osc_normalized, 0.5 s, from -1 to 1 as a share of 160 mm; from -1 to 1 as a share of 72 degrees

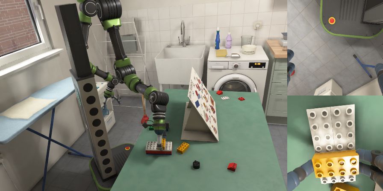R 69 -711 921, 2 -1 -100, 61 79 0, 57, tips 0 -36 137, 12 38 138, -12 38 139. L 103 222 720, 4 -1 -100, -100 0 -4, 126, tips 0 75 145, 12 -74 147, -12 -74 147. Base. Camera -340 -1459 1627, 37 81 -44, 88 -46 -11

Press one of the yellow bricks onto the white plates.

[0.000, -0.005, 0.117, 0.000, 0.000, 0.000, 0.31, 0.000, -0.117, 0.036, 0.000, 0.106, 0.023, 0.000, 0.112, 0.024, 0.001, -0.006, 0.002, 0.000, 0.000, 0.000, -1.00, 0.000, 0.000, 0.000, 0.000, 0.000, 0.000, 0.000, 0.000, 0.000, 0.000, 0.000, 0.000]
